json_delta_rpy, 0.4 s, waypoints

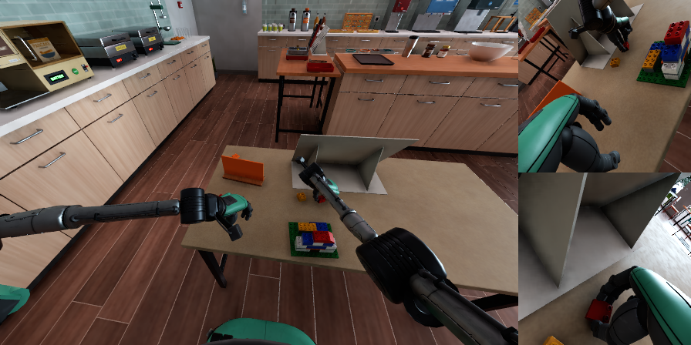R 618 -192 738, 1 0 -100, 45 -89 0, 25, tips 15 25 124, 24 66 125, 6 66 125, -10 40 63, -21 40 57. L 400 113 847, 1 1 -100, -86 51 0, 39, tips 15 -20 124, 24 -74 125, 6 -74 125, -10 -40 66, -21 -39 60. Base. Head 7 40. Camera 118 10 1351, 71 9 -70, 12 -99 -1

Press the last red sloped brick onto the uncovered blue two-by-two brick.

{"right": {"position": {"x": -11.0, "y": 4.7, "z": 29.5}, "rotation": {"roll": 0.0, "pitch": 0.0, "yaw": 3.7}, "grip": 0.11, "thumb": {"thumb_x": 4.5, "thumb_y": 37.0, "thumb_z": -15.4}, "index": {"index_x": -2.3, "index_y": -19.0, "index_z": -7.0}, "middle": {"middle_x": -1.1, "middle_y": -18.0, "middle_z": -8.0}, "ring": {"ring_x": 0.0, "ring_y": 0.0, "ring_z": -4.6}, "little": {"little_x": 0.8, "little_y": 1.0, "little_z": -3.1}}, "left": {"position": {"x": -0.1, "y": -0.1, "z": 0.1}, "thumb": {"thumb_x": -0.1, "thumb_y": -0.2, "thumb_z": 0.0}, "index": {"index_x": 0.0, "index_y": -0.8, "index_z": -0.1}, "middle": {"middle_x": 0.0, "middle_y": -0.8, "middle_z": -0.1}, "ring": {"ring_x": -0.1, "ring_y": -0.1, "ring_z": -0.5}, "little": {"little_x": 0.3, "little_y": 0.1, "little_z": 0.1}}}
